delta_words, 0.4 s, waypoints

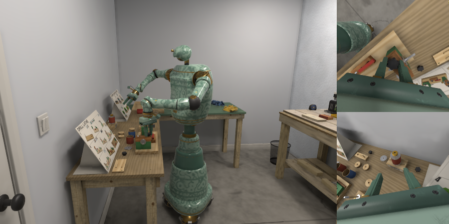R -394 417 1975, -58 64 -50, -64 0 76, 58. L -135 494 1369, 0 100 1, -74 1 -68, 30. Base. Camera 619, 0 24 97, 100 1 0

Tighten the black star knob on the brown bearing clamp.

R right 0 L right 0 tipnear 1 cw 50 tipleft 1 close 30 B500500500
